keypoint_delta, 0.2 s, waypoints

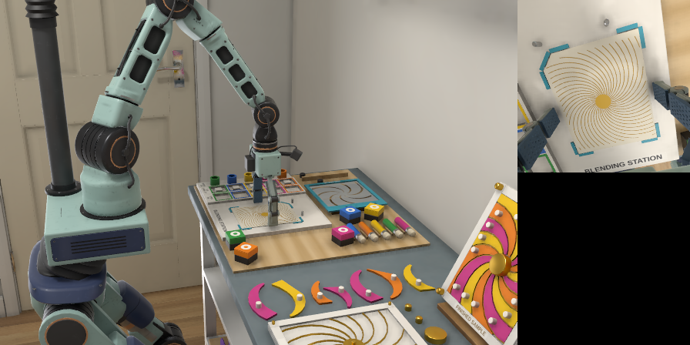R 15 720 1522, 0 100 1, 26 1 -97, 136. Base. Camera 747, 0 37 93, 100 0 0

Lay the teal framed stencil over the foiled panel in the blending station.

R502483500
